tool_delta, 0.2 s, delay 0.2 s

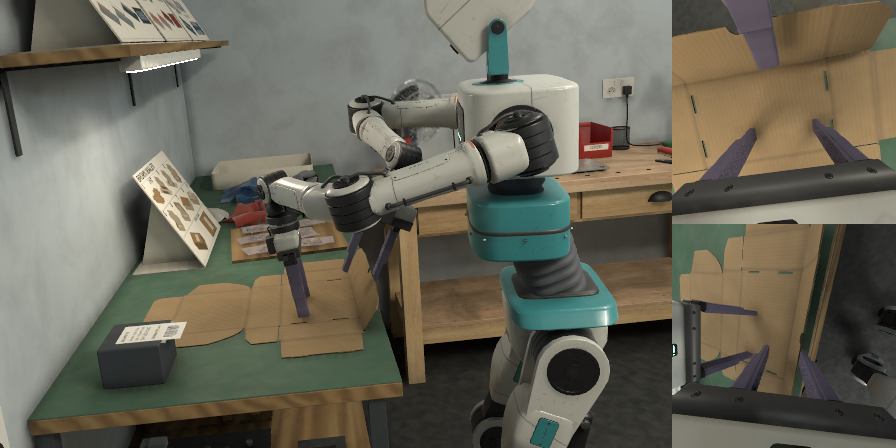R 12 494 1461, -42 91 -3, 91 42 6, 54. L -118 552 1454, 13 99 0, 3 0 -100, 104. Base. Camera 568, -2 26 97, 100 8 0

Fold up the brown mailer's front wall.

R500464505506500500499 L500500510500501500500 B500500500
